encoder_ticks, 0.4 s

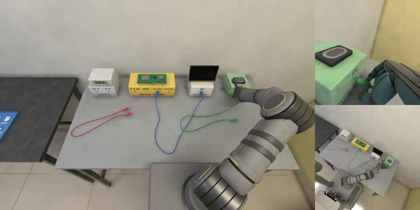R joints 51 56 28 89 67 -32 -24, 565 -322 33, 52 2 -85, 4 -100 0, 2, tips 15 28 90, 15 47 91, 5 38 53. Torso joints 524. Base. Head 0 54. Camera 13 158 707, 59 0 -81, 0 -100 0
2626,2681,2372,3060,2811,1683,1781,2,15,28,90,15,47,91,5,38,53,524,0,0,2048,2048,2663

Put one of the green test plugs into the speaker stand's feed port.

2598,2700,2374,3022,2867,1635,1768,0,18,51,75,21,27,75,5,38,54,524,0,0,2048,2048,2663
